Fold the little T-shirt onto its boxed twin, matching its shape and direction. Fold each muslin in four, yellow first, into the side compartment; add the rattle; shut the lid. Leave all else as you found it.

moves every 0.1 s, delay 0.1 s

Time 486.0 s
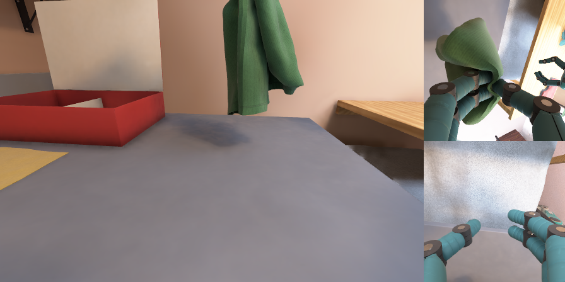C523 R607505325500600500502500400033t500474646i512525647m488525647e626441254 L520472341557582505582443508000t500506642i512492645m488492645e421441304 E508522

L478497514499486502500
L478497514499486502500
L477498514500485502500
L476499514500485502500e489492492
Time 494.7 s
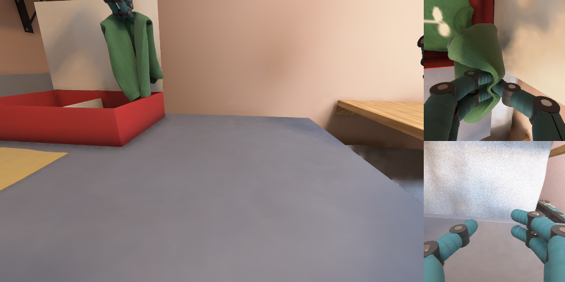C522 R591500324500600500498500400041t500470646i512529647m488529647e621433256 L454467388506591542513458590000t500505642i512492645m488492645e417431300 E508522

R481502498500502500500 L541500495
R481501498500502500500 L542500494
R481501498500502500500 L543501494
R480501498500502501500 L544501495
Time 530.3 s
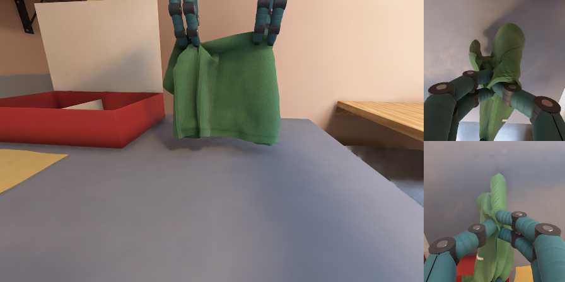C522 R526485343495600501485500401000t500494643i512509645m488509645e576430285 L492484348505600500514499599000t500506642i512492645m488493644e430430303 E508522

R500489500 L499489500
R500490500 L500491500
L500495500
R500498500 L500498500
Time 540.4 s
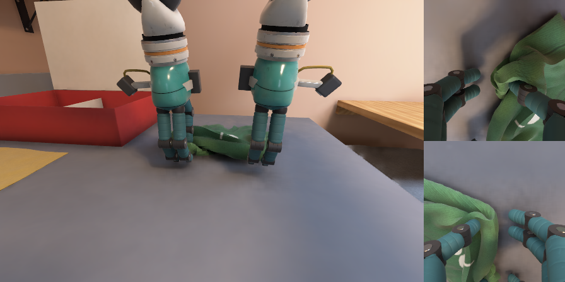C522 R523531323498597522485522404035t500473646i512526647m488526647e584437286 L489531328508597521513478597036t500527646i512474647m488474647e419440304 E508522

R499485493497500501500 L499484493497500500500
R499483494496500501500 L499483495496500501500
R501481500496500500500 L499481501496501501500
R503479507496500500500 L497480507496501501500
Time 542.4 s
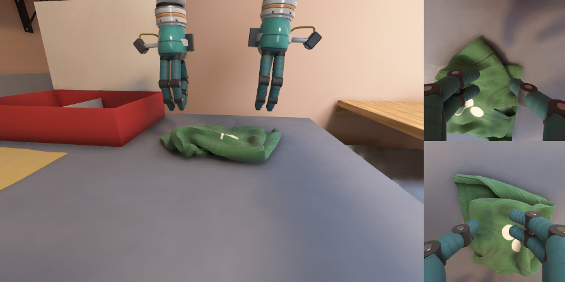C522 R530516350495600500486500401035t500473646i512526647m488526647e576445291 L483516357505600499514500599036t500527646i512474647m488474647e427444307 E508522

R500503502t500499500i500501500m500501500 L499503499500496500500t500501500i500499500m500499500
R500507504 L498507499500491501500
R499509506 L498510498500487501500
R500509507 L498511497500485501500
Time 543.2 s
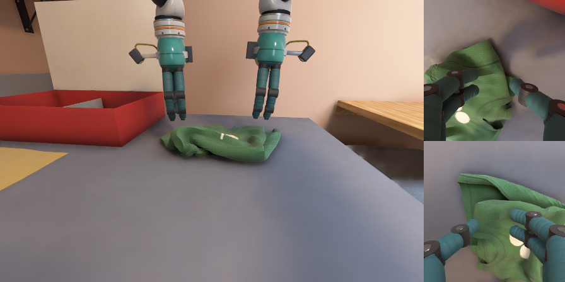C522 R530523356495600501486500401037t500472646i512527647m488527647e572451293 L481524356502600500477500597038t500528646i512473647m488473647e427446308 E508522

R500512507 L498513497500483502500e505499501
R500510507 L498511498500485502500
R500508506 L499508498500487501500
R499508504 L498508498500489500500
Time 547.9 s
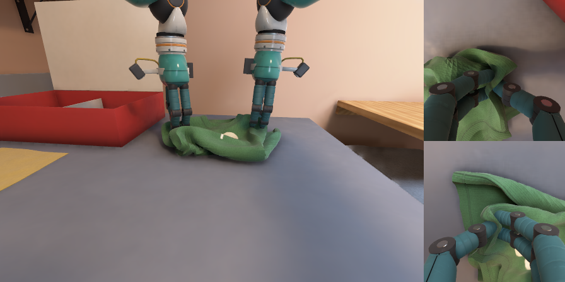C522 R530525354495600501485500401000t500495642i512508645m488508645e572452293 L482525352500600500459500591000t500505642i512492645m488492645e427444307 E508522

R500476492 L499476496500509501500
R500474490 L499477494500510501500
R500474487 L498478493499510500500
R500473484e510478493 L497478491499510500500
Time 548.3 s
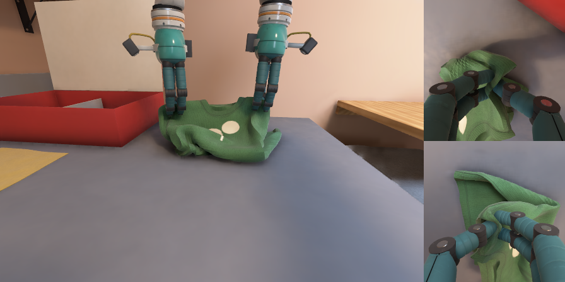C522 R530515350495600501486500401000t500495642i512508645m488508645e576444291 L481516349500600500472500596000t500505642i512492645m488492645e424439305 E508522

R499474481e511476491 L496479489500511500500
R499475477 L495481487500511500500
R498477475 L496483486500511500500
R498482475 L496486484499511500500
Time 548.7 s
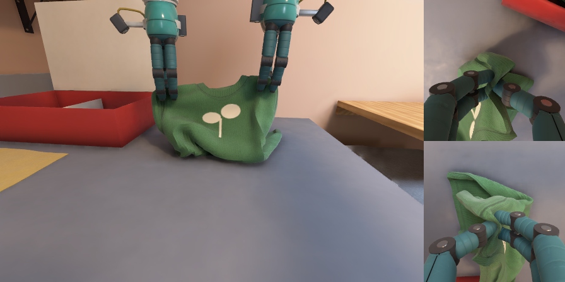C522 R529505341495600501486500401000t500495642i512508645m488508645e582435286 L479509344500600500488500599000t500505642i512492645m488492645e420435302 E508522

R498485475 L496487484499511500500
R498488475 L496489482500510500500
R498490475 L496491481500509500500
R498492477 L496492481499508500500
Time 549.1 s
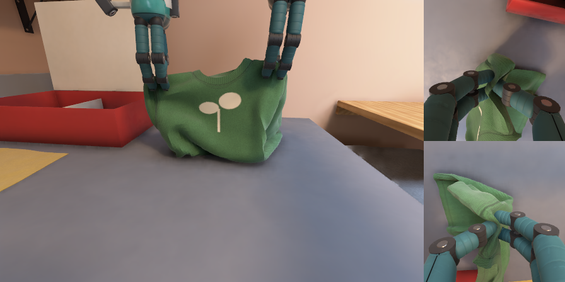C522 R528499330494600501486500401000t500495642i512508645m488508645e587429282 L477504336500600500503500600000t500505642i512492645m488492645e414432299 E508522

R498494478 L496493482499508500500e491492492
R498495481 L496495483500507500500
R498497484 L497497486500506500500
R499498490 L498498492
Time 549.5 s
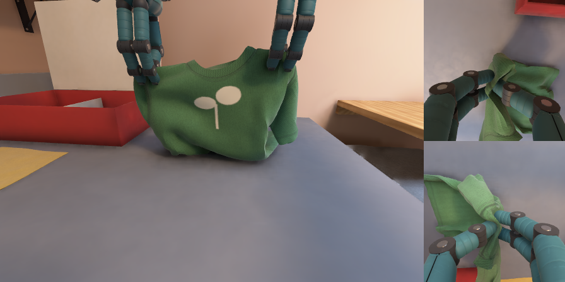C523 R530502322494600501485500401000t500495642i512508645m488508645e593432279 L479506330500600500515500599000t500505642i512492645m488492645e414434298 E508522

hold
R500500500
hold
hold
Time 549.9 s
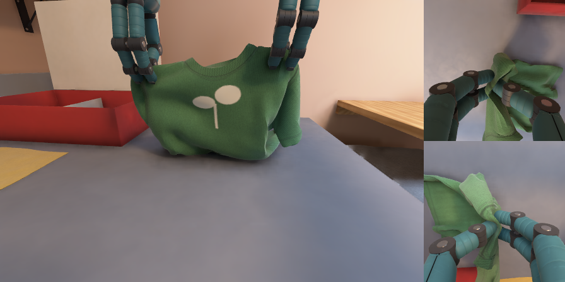C523 R530502322494600501485500401000t500495642i512508645m488508645e593431279 L479506329500600500515500599000t500505642i512492645m488492645e413434298 E508522

hold
hold
hold
hold
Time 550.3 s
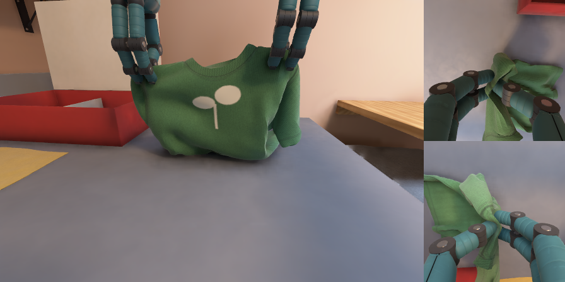C523 R530502322494600501485500401000t500495642i512508645m488508645e593431279 L479506329500600500515500599000t500505642i512492645m488492645e413434298 E508522

hold
hold
hold
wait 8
R500501493 L500501493
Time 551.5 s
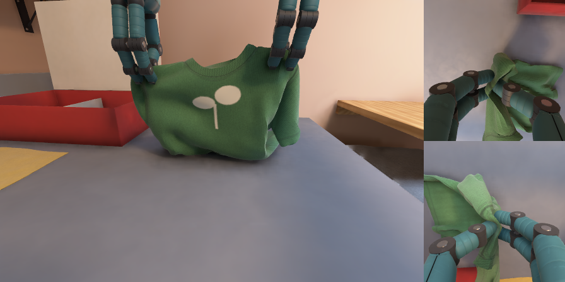C523 R530502322494600500485500401000t500495642i512508645m488508645e593431279 L479506329500600500515500599000t500505642i512492645m488492645e413434298 E508522

R500503486500500499500e503495496 L500503487
R501504481e504493494 L500504483
R501505479 L500505482
R501507477500500500500 L500507480
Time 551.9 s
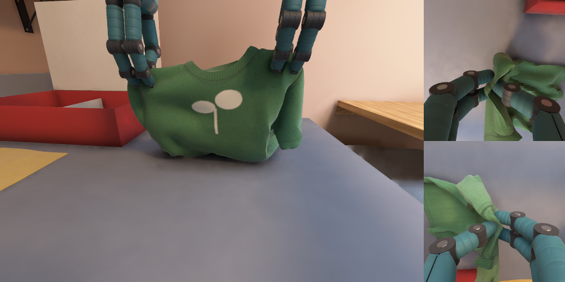C522 R527498314495600501486500401000t500495642i512508645m488508645e593424276 L476503323500600500514500599000t500505642i512492645m488492645e408429295 E508522

R500507476 L500507478
R501510474 L499509477
R501512473 L499510476
R501513473 L500512475
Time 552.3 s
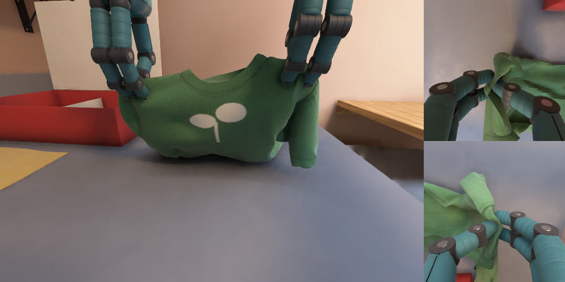C523 R530507304495600501485500401000t500495642i512508645m488508645e599429275 L479511314500600500515500599000t500505642i512492645m488492645e409434296 E508522

R501515474 L500513475
R501518474 L499515475e500500500
R500520475 L499517476
R500522475500500499500 L500519477
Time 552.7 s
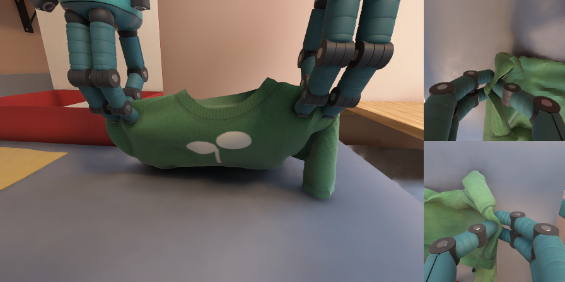C522 R527509292495600501486500401000t500495642i512508645m488508645e597424274 L475512303500600500514500599000t500505642i512492645m488492645e406429294 E508522

R501523476e497502504 L500520478
R501523478e496504505 L499519479
R500522480e495507507 L499518480
R500521481e495509508 L500518481
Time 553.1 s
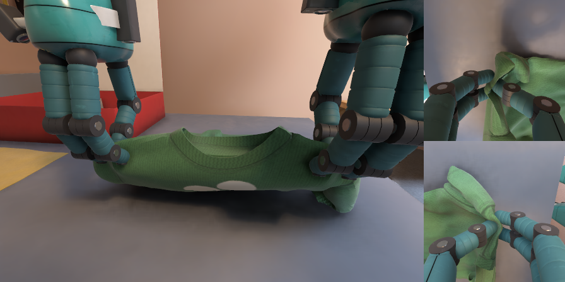C522 R527519282496600501486500401000t500495642i512508645m488508645e595427276 L475521293500600500514500599000t500505642i512492645m488492645e408432297 E508522

R500520483e494508508 L500517483
R500519484e494508508 L499516486
R500517486e494507507 L499515488
R500515488 L500514489
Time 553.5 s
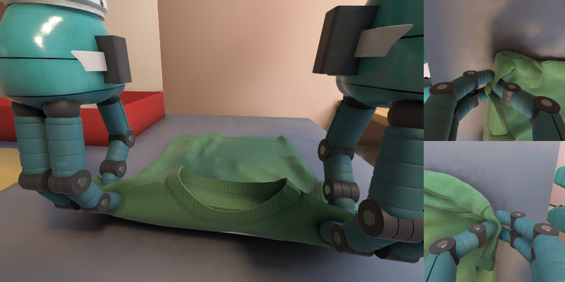C522 R527529274496600501486500401000t500495642i512508645m488508645e592430280 L475529286500600500514500599000t500505642i512492645m488492645e411436299 E508522

R500512491 L500511491
R500507494 L500506494
hold
hold
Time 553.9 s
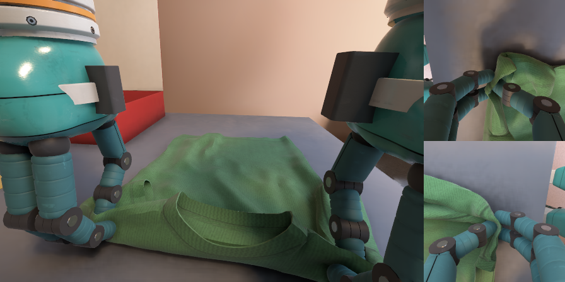C523 R530537272496600501485500401000t500495642i512508645m488508645e594437282 L478537284500600500515500599000t500505642i512492645m488492645e415443303 E508522

hold
R500500501 L500500502
R501500504 L501500504 B497500500
R502500506 L501500506e502496499 B494501500
R503499507 L502500507e501496500 B492502500
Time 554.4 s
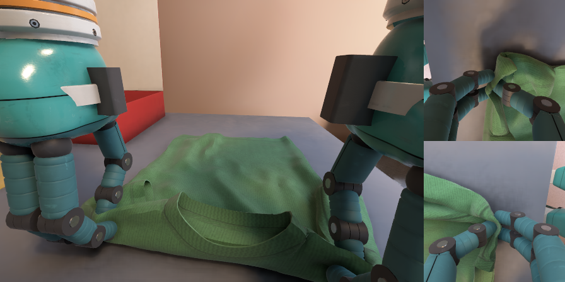C523 R530537273496600500485500401000t500495642i512508645m488508645e594438281 L478537285500600500515500599000t500505642i512492645m488492645e415442301 E508522

R503499509 L502499509 B490502500
R503500512 L503500512 B487502500
R505501512 L504501512 B486502500
R505499513 L505500513 B486502500
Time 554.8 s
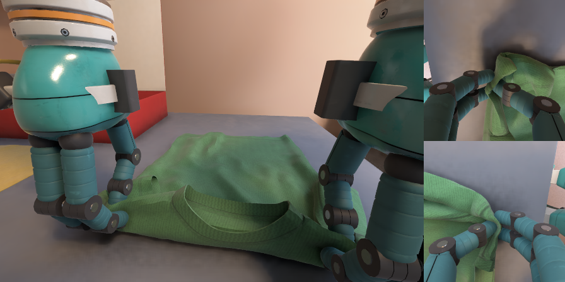C522 R527531275496600500487500401000t500495642i512508645m488508645e592432278 L475531286500600500513500599000t500505642i512492645m488492645e411437297 E508522

R504500514 L504500514 B485502501
R504501513 L503500514 B486502501
R504500512 L503500513 B487502500
R504499511 L503500511 B489502500
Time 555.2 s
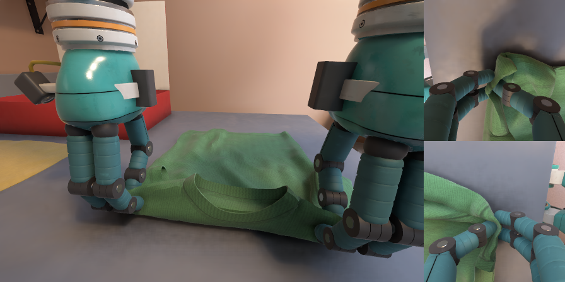C522 R528532282496600500487500401000t500495642i512508645m488508645e593434279 L476532294500600500513500599000t500505642i512492645m488492645e411439300 E508522

R503500509 L503500508 B491502500
R502500506 L502500506 B494501500
L501500504 B497501500
R501500502
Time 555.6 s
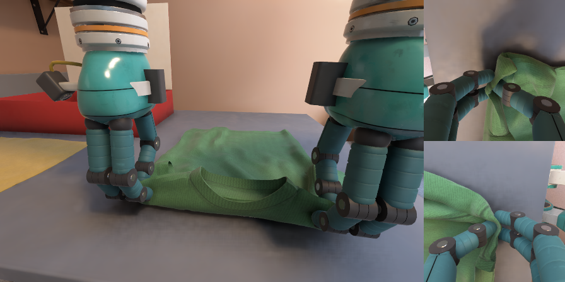C522 R528532287496600501486500401000t500495642i512508645m488508645e594434281 L476532299500600500514500599000t500505642i512492645m488492645e411439303 E508522

hold
hold
R500500499
hold
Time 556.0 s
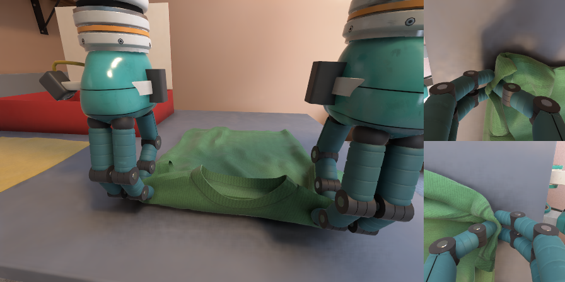C522 R529532288496600501486500401000t500495642i512508645m488508645e594434281 L477532299500600500514500599000t500505642i512492645m488492645e411439303 E508522

hold
hold
hold
R500501499504500499500 L500501498504500500500
R500502497508501499500 L499502497507500499500
